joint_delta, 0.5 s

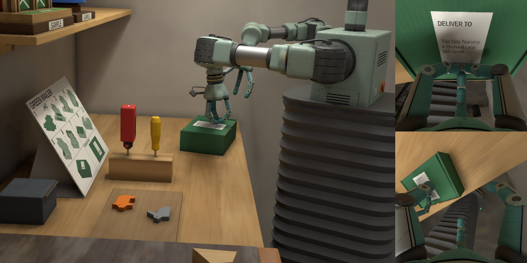R joints 99 54 -99 104 -105 82 -22, 517 -236 1040, 13 28 -95, -65 -70 -29, 108, tips 0 -62 147, 53 31 147, -54 31 147. L joints 90 2 -103 75 -107 94 -5, 494 -55 950, -13 -3 -99, 68 -73 -7, 6, tips 0 15 139, 9 -5 137, -7 -3 136. Torso joints 424. Base. Camera -312 1636 1438, 45 -85 -27, -88 -48 5

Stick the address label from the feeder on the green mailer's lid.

R500500500498500500499501t500500500i500500500m500500500 L501499500501500500502548t500521507i521488510m477486511 B500500500
